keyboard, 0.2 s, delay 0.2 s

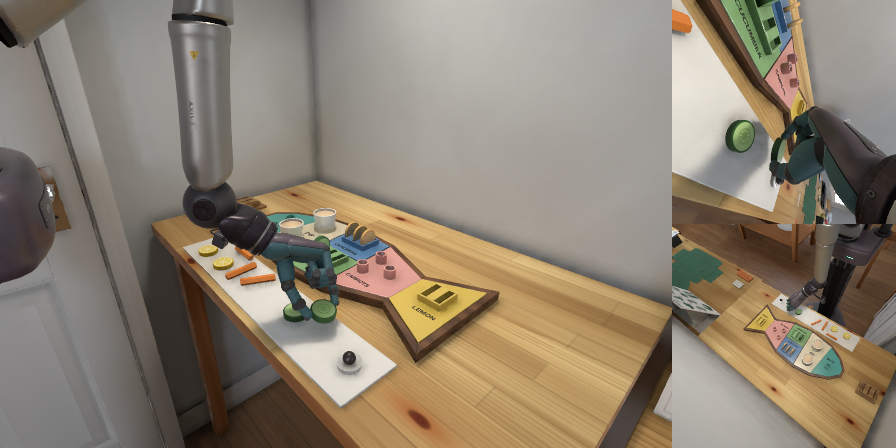R -33 363 496, 37 81 -46, 77 0 63, 24, tips 16 19 124, 15 73 126, 6 44 67, -10 41 60, -22 40 54. Base. Camera 413, -1 40 91, 100 2 0

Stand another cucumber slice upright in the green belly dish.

> d1 r11 w45 i11 j9 x15 thumb 0 3 -1 index 1 -2 0
